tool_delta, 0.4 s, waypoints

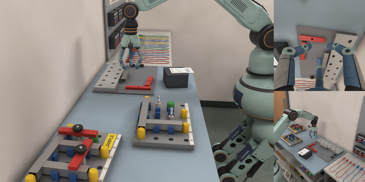R -29 388 1163, 0 100 -2, -87 1 49, 49, tips 0 -32 147, 28 16 147, -28 16 147. Base. Camera 1370, 0 41 91, 100 0 0

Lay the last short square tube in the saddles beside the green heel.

R402602557499498455501t500500500i500500500m500500500 B500500500
